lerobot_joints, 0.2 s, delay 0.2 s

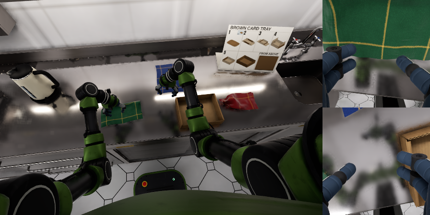R joints -4 18 94 38 -95 116, 585 -116 124, 3 -1 -100, -22 -98 0, 57, tips 0 -38 145, 12 36 147, -12 36 146. L joints 6 10 98 41 -105 99, 524 195 83, 1 1 -100, 5 -100 -1, 56, tips 0 37 145, 12 -35 146, -12 -36 147. Torso joints 760. Base. Camera 99 -9 847, 48 -7 -88, -15 -99 0
{"right_j1.pos": -4.5, "right_j2.pos": 17.8, "right_j3.pos": 94.1, "right_j4.pos": 37.5, "right_j5.pos": -95.2, "right_j6.pos": 115.7, "right_grip.pos": 45, "right_thumb_x.pos": 0.0, "right_thumb_y.pos": -37.7, "right_thumb_z.pos": 145.4, "right_index_x.pos": 11.5, "right_index_y.pos": 36.3, "right_index_z.pos": 146.8, "right_middle_x.pos": -11.5, "right_middle_y.pos": 36.3, "right_middle_z.pos": 146.4, "left_j1.pos": 5.7, "left_j2.pos": 9.8, "left_j3.pos": 98.2, "left_j4.pos": 41.3, "left_j5.pos": -105.2, "left_j6.pos": 99.1, "left_grip.pos": 44, "left_thumb_x.pos": 0.0, "left_thumb_y.pos": 37.1, "left_thumb_z.pos": 145.3, "left_index_x.pos": 11.5, "left_index_y.pos": -35.3, "left_index_z.pos": 146.5, "left_middle_x.pos": -11.5, "left_middle_y.pos": -35.8, "left_middle_z.pos": 146.7, "t1.pos": 759.7, "forward.pos": 0.0, "left.pos": 0.0, "turn_left.pos": 0.0}

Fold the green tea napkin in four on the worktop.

{"right_j1.pos": -11.4, "right_j2.pos": 21.8, "right_j3.pos": 85.9, "right_j4.pos": 38.2, "right_j5.pos": -93.7, "right_j6.pos": 112.8, "right_grip.pos": 45, "right_thumb_x.pos": 0.0, "right_thumb_y.pos": -37.7, "right_thumb_z.pos": 145.2, "right_index_x.pos": 11.5, "right_index_y.pos": 37.2, "right_index_z.pos": 146.4, "right_middle_x.pos": -11.5, "right_middle_y.pos": 37.3, "right_middle_z.pos": 146.3, "left_j1.pos": 4.5, "left_j2.pos": 8.4, "left_j3.pos": 98.2, "left_j4.pos": 41.4, "left_j5.pos": -104.0, "left_j6.pos": 99.0, "left_grip.pos": 44, "left_thumb_x.pos": 0.0, "left_thumb_y.pos": 37.3, "left_thumb_z.pos": 145.3, "left_index_x.pos": 11.5, "left_index_y.pos": -35.7, "left_index_z.pos": 146.5, "left_middle_x.pos": -11.5, "left_middle_y.pos": -36.4, "left_middle_z.pos": 146.6, "t1.pos": 759.7, "forward.pos": 0.0, "left.pos": 0.0, "turn_left.pos": 0.0}
